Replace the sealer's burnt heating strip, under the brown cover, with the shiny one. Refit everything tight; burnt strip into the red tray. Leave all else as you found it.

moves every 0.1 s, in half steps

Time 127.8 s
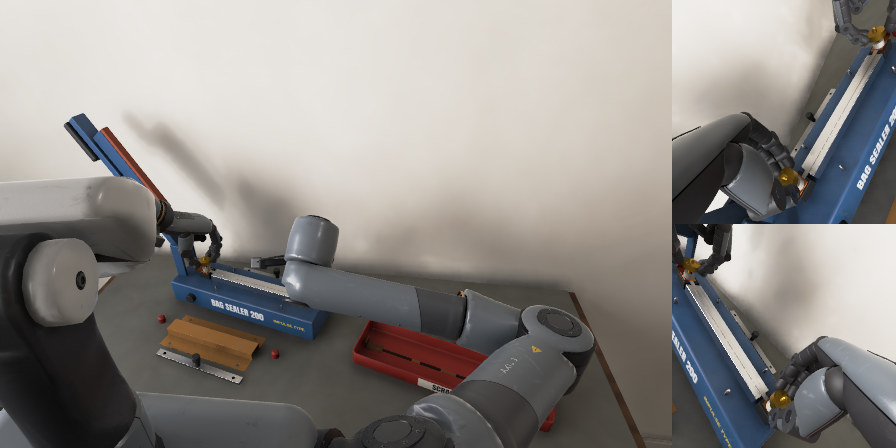C533 R484639407499600504494496600018t517530623i525565624m506564624r487542557e568609342 L425639431498600508428504431018t516471623i525437625m506437624r487458557e350617347

R500504500 Lt500492498m500502500r500499500
Lt500491498
hold
Rt500507498i500497499m500497499r500501500 Lt501493498i500506498
Rt500502500i500499500m500499500 Lt500498500i500502500m500501500
Rt500499500i500501500m500501500r500499500 Lt500501500i500499500m500499500
Rt500499500i500501500m500501500r500499500 Lt500501500i500499500m500498500
Rt500498500i500502500m500502500 Lt500502500i500498500m500498500
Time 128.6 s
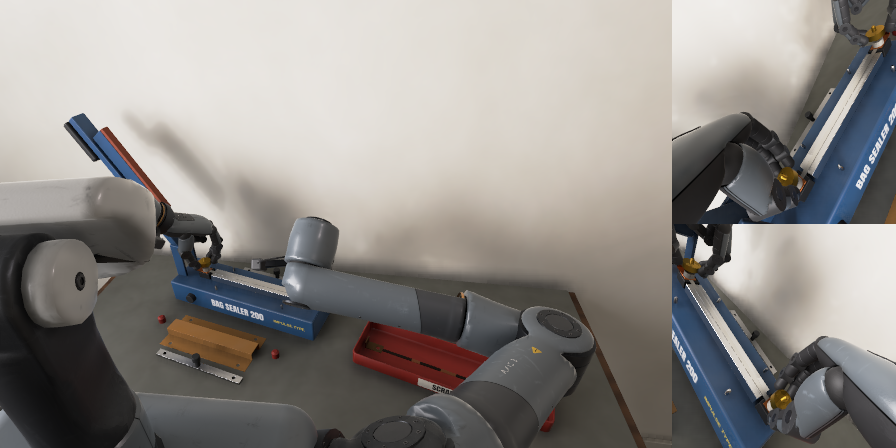C533 R484639407499600504494496600021t516528623i525566624m506565624r487542557e568609342 L425639431498600508428504431021t516473623i525436625m506436624r486457557e350617347

Rt500498500i500503500m500503500 Lt500502500i500498500m500497500
Rt500494500i500505500m500505500r500500502 Lt500506500i501493500m500494500r500501501
Rr500499505 Lt500505500i501493499r500501505
Rm500503500r500498506 Lt501503500i500495499
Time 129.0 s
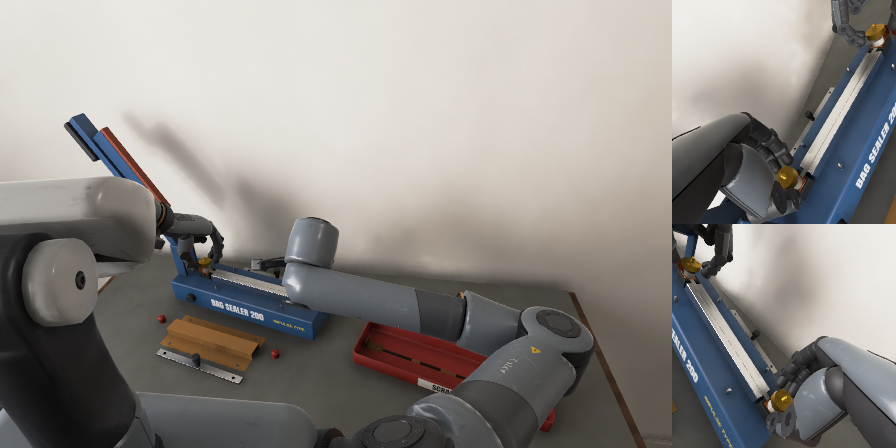C533 R484639407499600503494497600030t516523624i526570624m506570624r487541559e568609342 L425639431498600508428504431031t516477623i526430625m506430624r487458558e350617347

Rr500499506 Lr500501505
R500500500500502500500t501502500i500499500m500499500r500500506 L500500500501500504500t501498500i500503500m500502500r500502506
R500500500498516500500t501505500i500500501r500500504 L502502500502502516500t501492499i500503500m500503499
R500500500496528501500t501515497i500496499m500494498r500501500 L506502499502506528500t500498500i500501500m500502500
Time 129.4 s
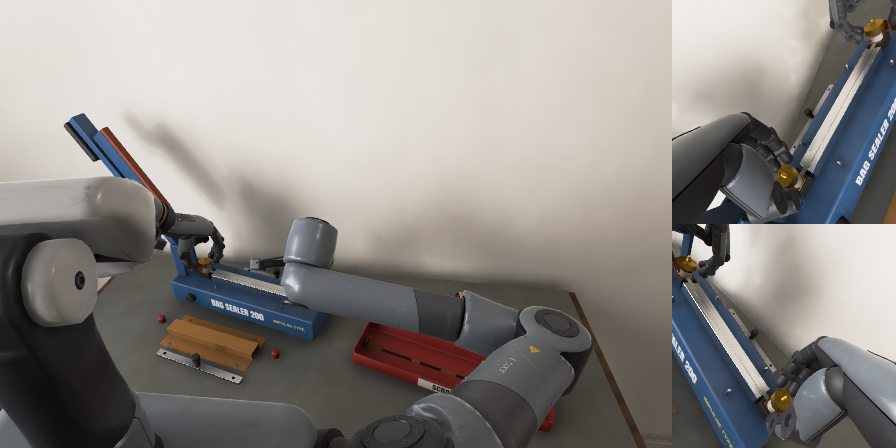C533 R484639407499600503499497600030t517524623i526571624m506570624r487540566e567609343 L424640431493599509427501431029t517476623i526430624m506431624r487460566e351617348

R498500502494534501500t500501500i500501500m500500501r500500501 L506502499502506534500t500494499i500502499m500503499
R501498506494532501500i500499500m500500501 L503502497502504534500t501486497i499508498m500507498r500500498
R503498514496520499500t500494501m500502501 L497500486501502522500t500502501i500500501m500499501r500500501
R501500522 L494498475m500497501r500500501
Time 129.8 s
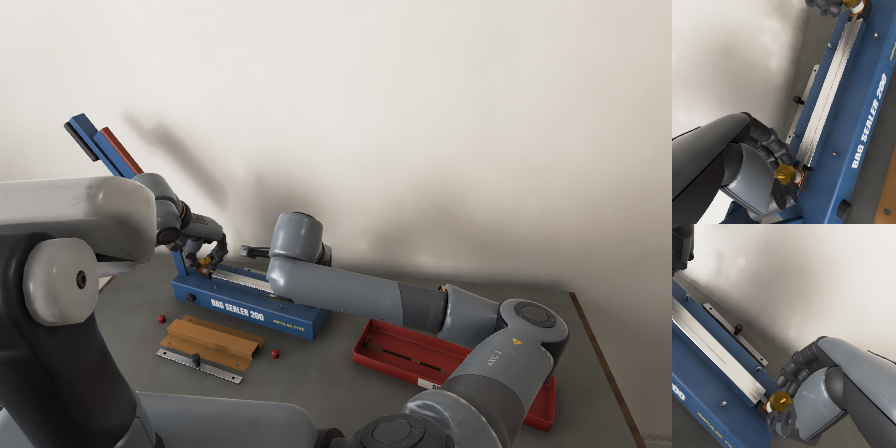C533 R485639408499600499520501598029t517524624i526570624m506569625r487540567e562610348 L424640430472595510427485434020t517469622i525432624m506433624r487460565e354613353

R483502524 L501502459t499509502m500497501
R465504516 L515506458t499504500
R460502488t501508499e479502517 L531510493t500501500m500509499
R471500461e493498506 L537508535m500510498
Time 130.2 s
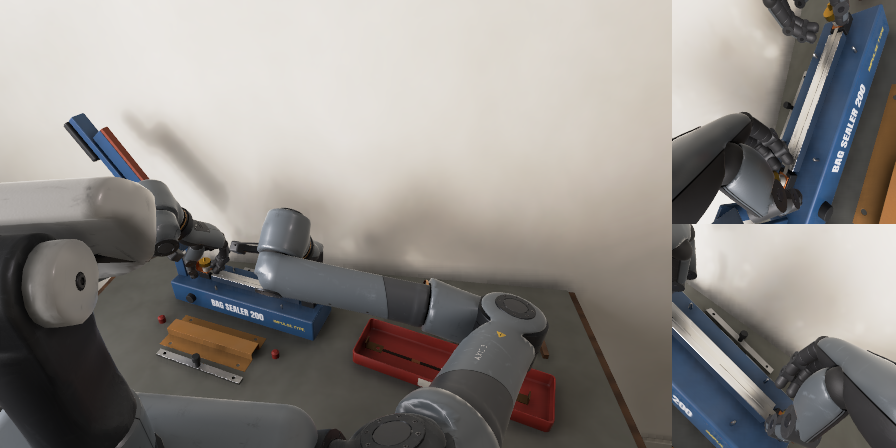C533 R479640410499600499521502598030t517523624i526569624m506569624r487540567e557610352 L428640425471595510427485434030t517476624i526430625m506428625r487460567e354614353

R510498461t500502500 L516500546m500504499
R547496473 L486496538m500500499
R565494477 L473494535
R561494478m500492498 L471492533t496497499m500499500
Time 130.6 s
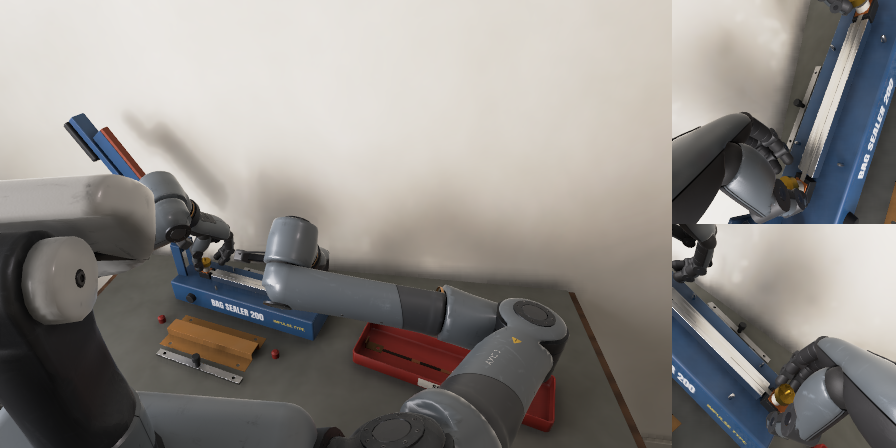C533 R485639404499600500520501598034t517525624i526577626m506573625r487540567e564610346 L427640434471595509427484433034t520481625i526430625m506432624r487460567e358614357

R543500509498502500500i499491499m500493498 L467492507t495493499
R516502542i499488499m500498500 L466494475t497493499
R483502541i500495499m500501500 L484500458t499498499
R457504526i500499500 L509504457t501500500i500501499
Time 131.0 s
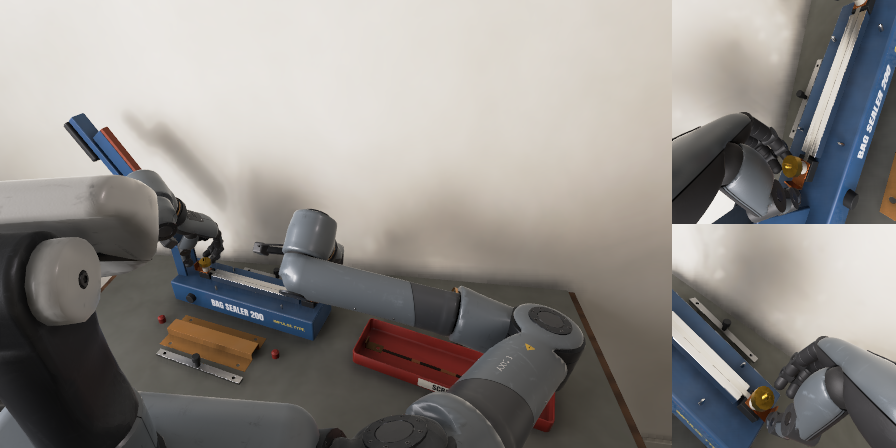C533 R489639409498600498521502598027t517525624i525567624m506568624r487540567e565610345 L422639431471595510427485434030t515474623i526425626m506431624r487460567e354613353

R451504517i500502500e463500535 L520506454i499507498
R450504513 L526504453i499508498
R456500487502500500500t505510499 L532506489i500503499m500509498
R468498460t504509499 L536506533i500500501m500510498
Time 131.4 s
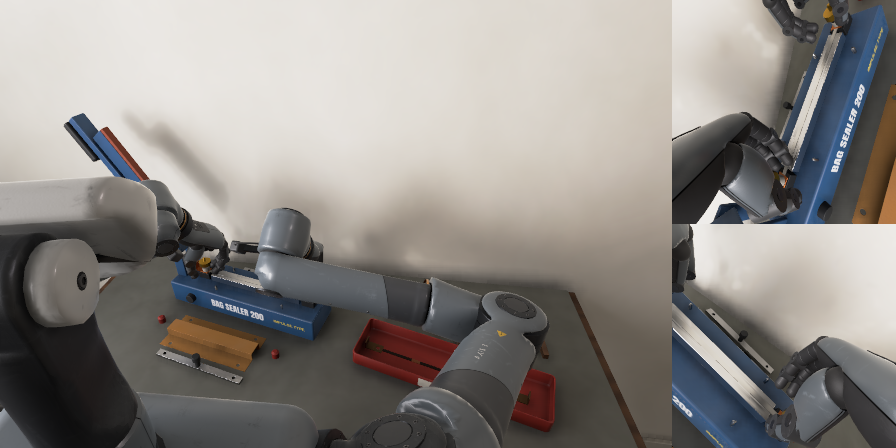C533 R479640410499600499521502598030t516523624i526569624m506569624r487540567e557610352 L428640425471595510427485434028t517475624i525432624m506429625r487460567e354614353

R510498461t501502499 L515502548i500499501
R550496476t500499500 L490496539m500501500
R569494478t499498500m500498500 L477492534m500498501
R565494477m500492499 L475492532
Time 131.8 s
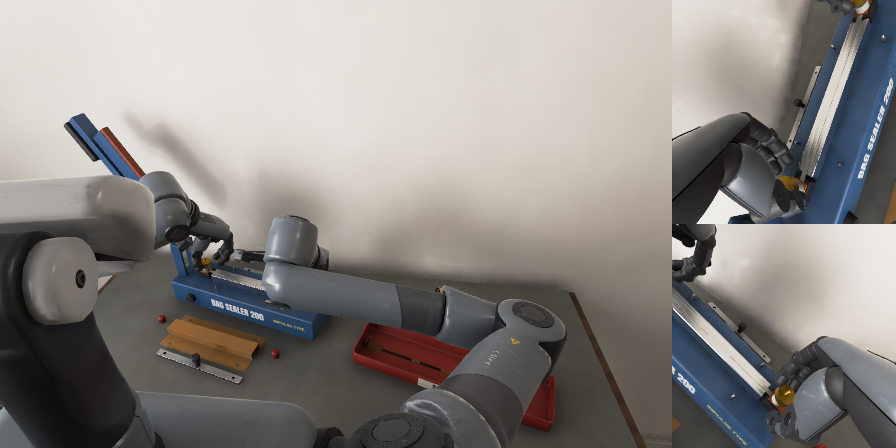C533 R485639404499600500520501598034t518525623i526576625m506574625r487540567e564610346 L427640433471595509427484433033t520481624i525431625m506433624r487460567e358614356

R543500509i499492499m500493499e527488475 L469494507t496493499m500498500
R516502542i499489499m500498500e499490504 L464494475500502500500t498493499
R481502541i500496499 L481498459t499497500
R454504525i500499500m500501500 L507504457t501500500
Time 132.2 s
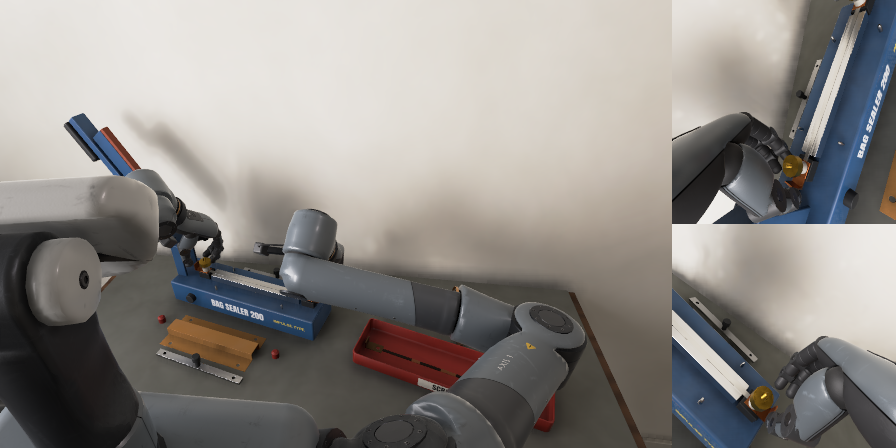C533 R489639409499600499521502598027t517525623i525568624m506568625r487540567e565609345 L422639431472595510426485434030t516474623i526425626m506431624r487460567e354613353

R449504518i500501500m500501500 L522508452t501501500
R450504513t504505500 L528506453i499508498
R457504489t505509500i500501500 L533510491498500500500m500509499
R471502461t503508500 L535506535i500500499m500509498
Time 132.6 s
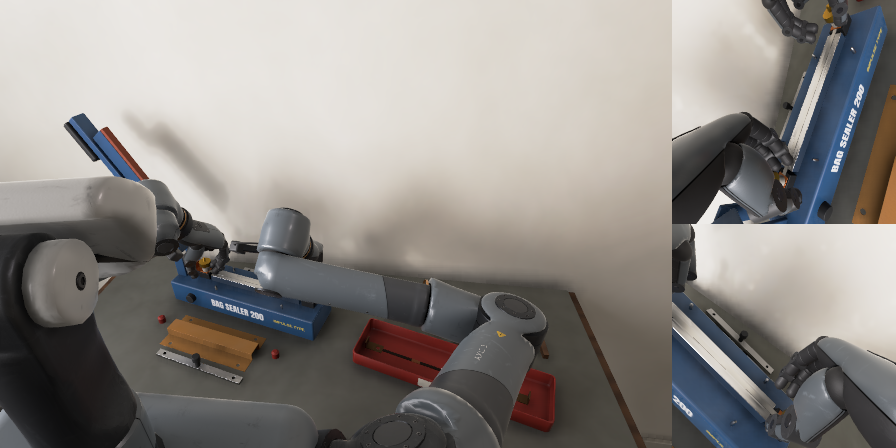C533 R479640410499600499521502598029t517523624i525569624m506569625r487540567e557611352 L428640425471595510426485434028t517475623i525433624m506429625r487460567e354614353

R510498461t500502500 L514502546i500499500m500505499
R550494474t499499500 L490496539i500498501m500501500
R568492476e557486452 L477494534m500498501
R565494477m500492498 L475492532
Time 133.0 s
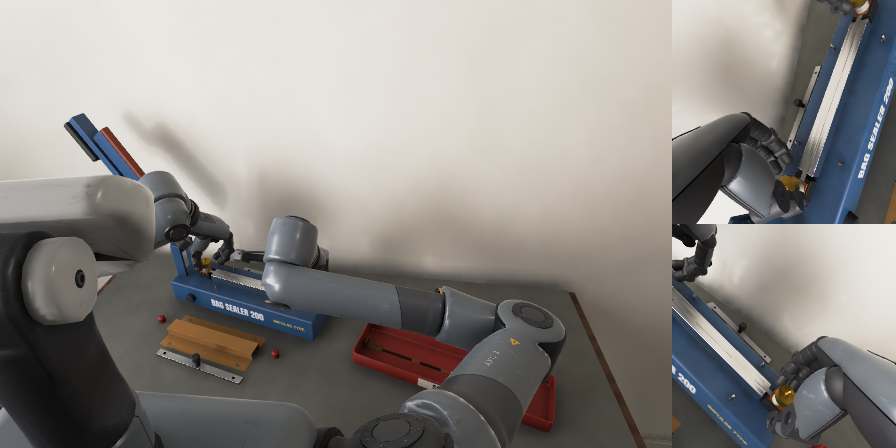C533 R485639404499600500520501598034t517525624i526576625m506574626r487540567e564610346 L427640434471595509427484434034t520481624i526431625m506433624r487460567e358614356

R543500509i499492499m500493498 L469492507t496493499
R516502542i499489499m500498500 L466494475t498493499
R481502541i500496500m500501500 L483500459t499497500
R456504524i500499500 L507504457t501500500
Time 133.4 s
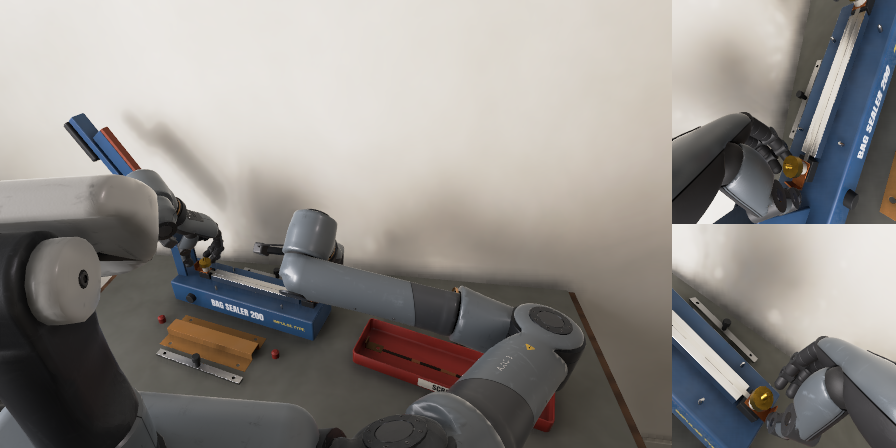C533 R489639409499600499521502598027t517524624i525568625m506568625r487540567e565610345 L422639431472595510426485434030t516474623i526425626m506431625r487460567e354613353

R451504517i500501500m500501500 L520506452t501501500i499507499
R450504515t504505500 L526506453i499508499m500504499
R456500487t505510499i500501500 L533508491m500510497
R470500460t503508499e493502506 L537506535i500500499m500510497
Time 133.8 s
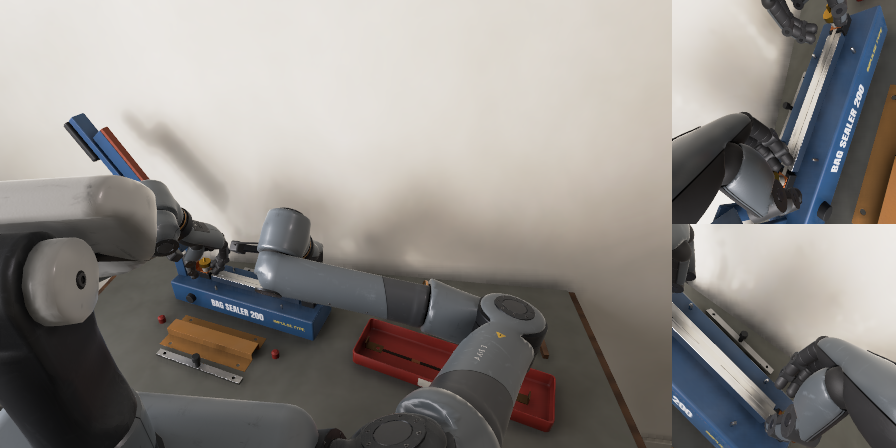C533 R479640410499600499521502598029t517523624i525569625m506569625r487540567e557611352 L428640425471595510426485434028t517475623i525432625m506429625r487460567e354614353

R510498461t500502500e521496485 L515500548i500499500
R550494476t499499500 L490496539m500500501
R567494477 L477494534m500498501
R565494477m500492498 L475492532t496496500
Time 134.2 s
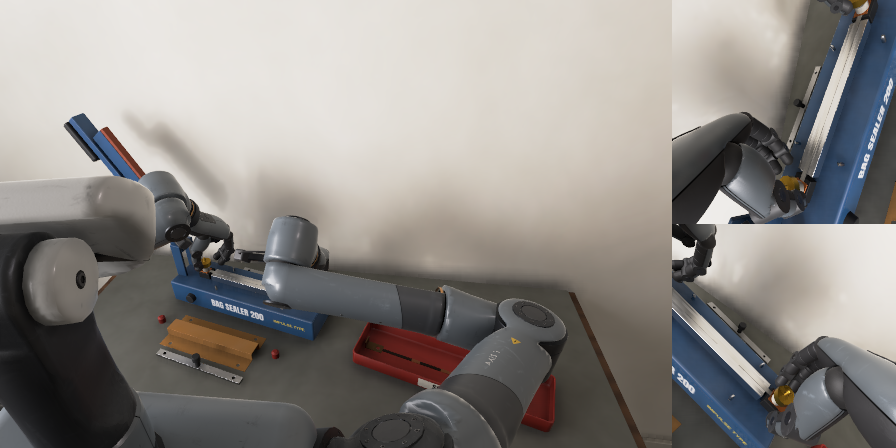C533 R485639404499600500520501598034t517525624i526576626m506574626r487540567e564610346 L427640434471595509427484434034t520482624i526431625m506432625r487460567e358614357

R543500509m500493498 L469494507t496493499
R516502542i499489498m500498499 L466494475t497492499e462488468
R483502541i500496499m500501500 L483498459t500498500
R457504526i500499500 L507504457
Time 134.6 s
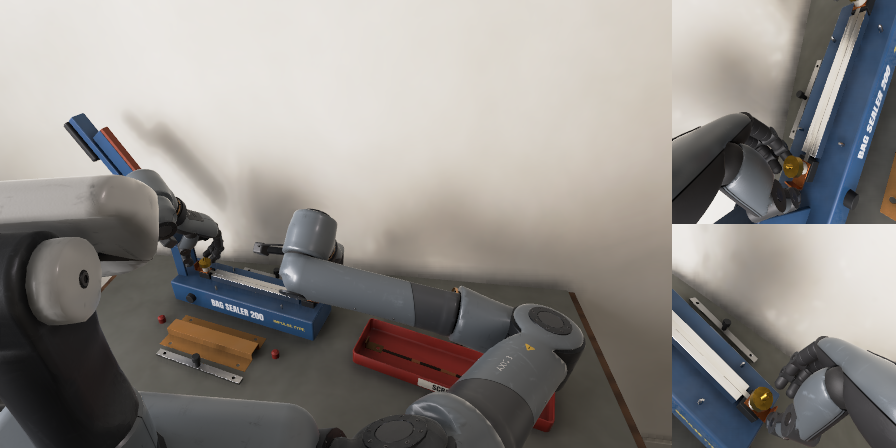C533 R489639409499600499521502598027t517525623i525568624m506568624r487540567e565610345 L422639431472595511426485434030t516474623i526425626m506431625r487460567e354612353

R449506518i500501500 L520508452t501501500
R448504514t504505500 L526508453i499508499
R456500487t505510499i500501500 L533508491i500503499m500509498
R470500460t503508499e493500506 L536506533i500501500m500509498
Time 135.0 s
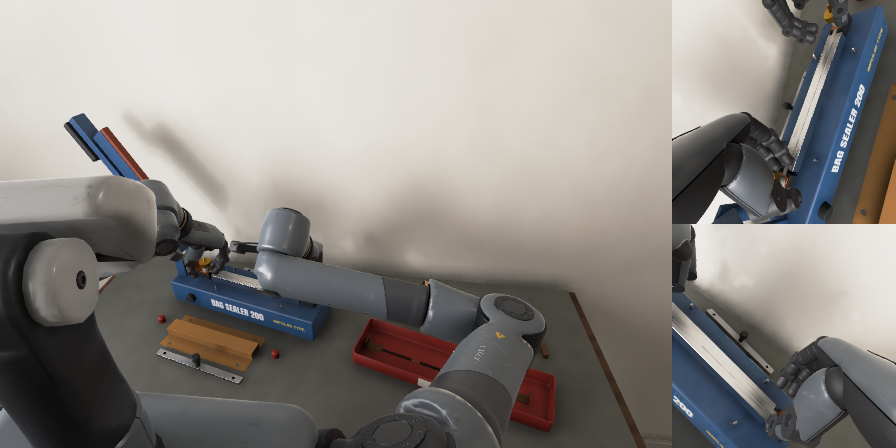C533 R479640410499600499521501598029t517524624i526569624m506569624r487540567e557611352 L428640425471595510426485434028t516475623i525432625m506429625r487460567e354614353

R510498461t501502500 L514500546i500499500
R550494476t500499500 L488496540m500501500
R569492478t499498500 L477494534i500499500m500499500
R565494477m500492498 L475494532m500498500
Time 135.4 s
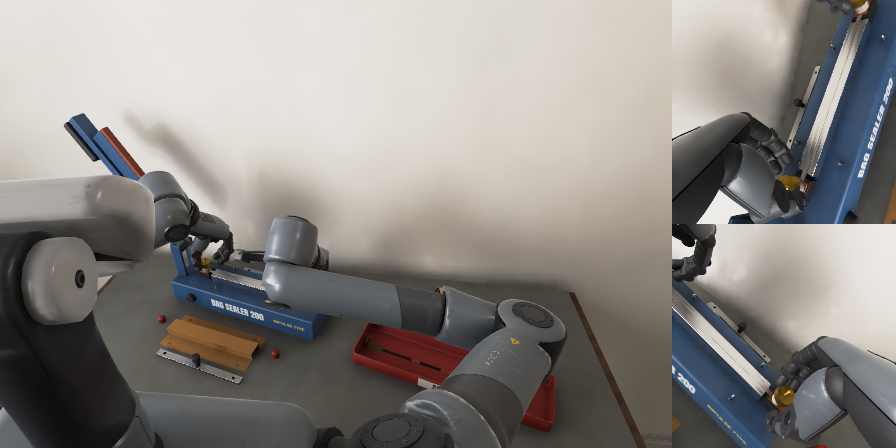C533 R485639404499600500520501598034t517525623i526576625m506574625r487540567e564610346 L426640433471595509427484434033t519481624i525431625m506433624r487460567e358614356

R543500509i499492499m500492498 L469494507t496493499
R516502542i499489499m500498500 L466494475t498493499
R481502541i500496500 L483498459t500498500
R458504522i500499500 L506504464t501500500
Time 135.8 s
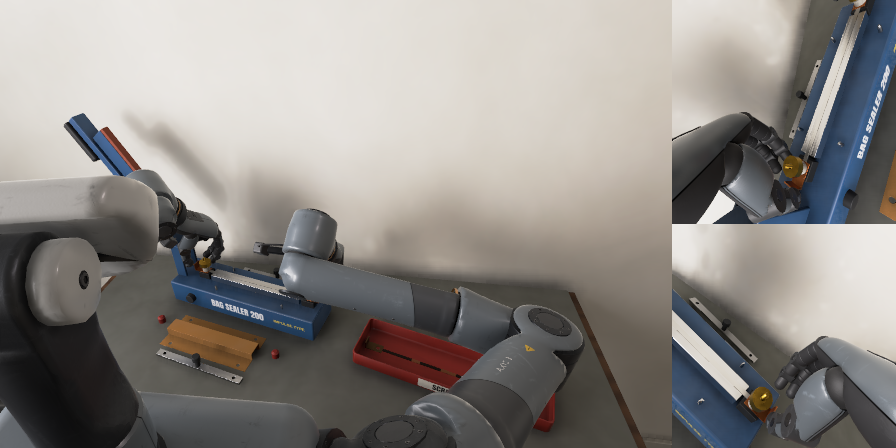C533 R489639409499600499521502598027t517524623i525568624m506568624r487540567e564610345 L422639431472595510426485434030t516474623i526425625m506431624r487460567e354613353

R467502497i500501500m500501500 L515506486t501501500i499507499
R484498483t503504500 L514504507i499508499
R494500483t503505500i500501500 L507502513i499506499m500504499
Re502494500 Lm500502500
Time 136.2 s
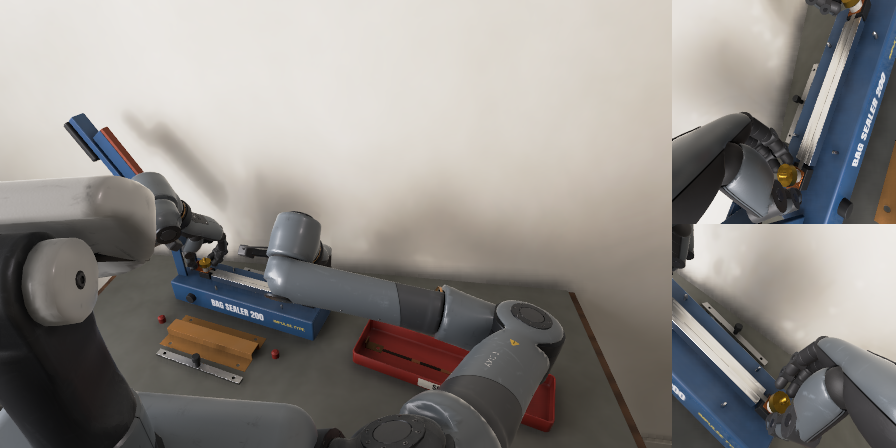C533 R484639407499600499521501598028t517524623i525569624m506569624r487540567e562611348 L424640431471595510426485434028t517475623i525432625m506431624r487460567e355613354

Rt500501500
R500498500 L502500500
hold
Li500501500m500499500
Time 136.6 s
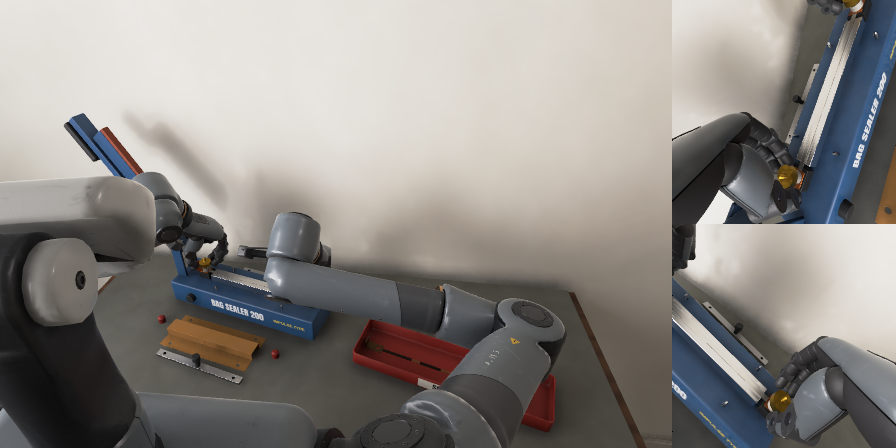C533 R484639407499600499521501598027t517525623i526569625m506569624r487540567e562610348 L425640431471595510426485434027t517475623i525433624m506431624r487460567e355613354

hold
R502498500 L502498502500498498500
R504498507t500499500 L499498494i500499500
R506500519 L494500481
R493502524 L496502466
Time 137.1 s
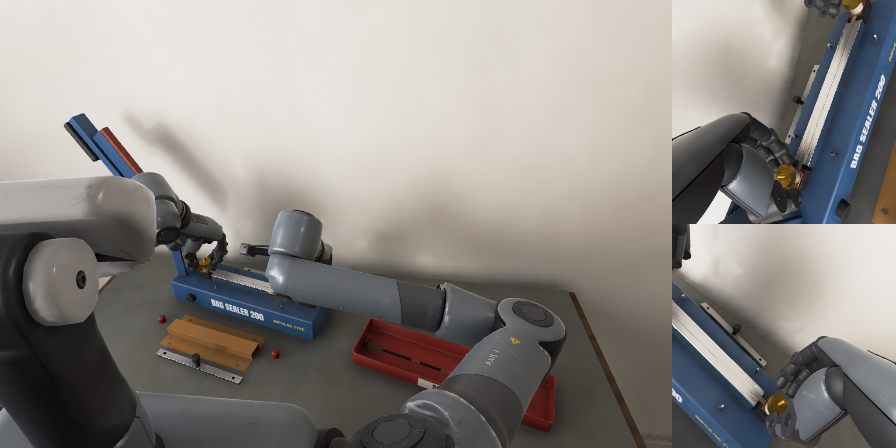C533 R485639409499600499520501598031t517522624i526569625m506569624r487540567e562610348 L424640430472596510427485433029t517475623i526431625m506429625r487460567e354613353

R473502525t500503500 L511504457m500502500
R462504504t501508499 L525506476m500508498
R465502471t501509499 L539506518m500510498
R490498457t500504499 L530502542i500499500m500507498
